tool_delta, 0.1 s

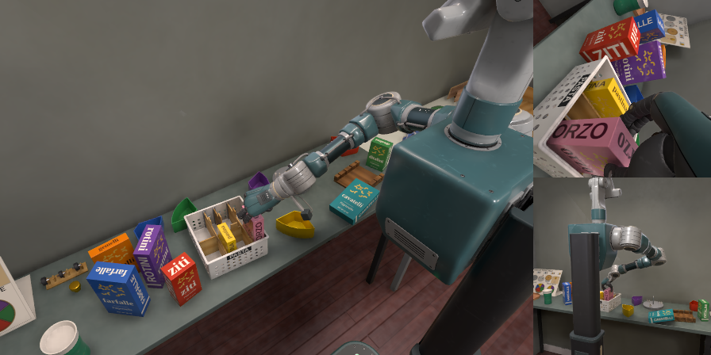R -50 755 704, -26 87 43, -87 -2 -49, 33, tips 15 22 124, 23 70 125, 6 70 126, -10 43 56, -22 42 51. Base. Camera 921, -1 65 76, 100 1 0

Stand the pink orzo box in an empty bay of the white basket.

R512500521500499500485t500515497i499493498m500492498r500500500l501499501 B500500500
